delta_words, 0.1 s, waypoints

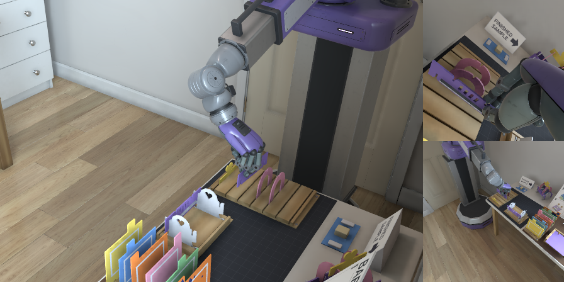R 118 698 968, 0 100 0, 85 -1 -53, 0, tips 15 40 122, 24 55 121, 6 54 123, -8 29 67, -17 31 59. Camera 1494, 3 54 84, 100 -5 0

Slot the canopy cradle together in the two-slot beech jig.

R left 26 up 44 near 42 tipaway 1 ccw 1 open 1t500502499i500498500m500498499r500501504l501501506
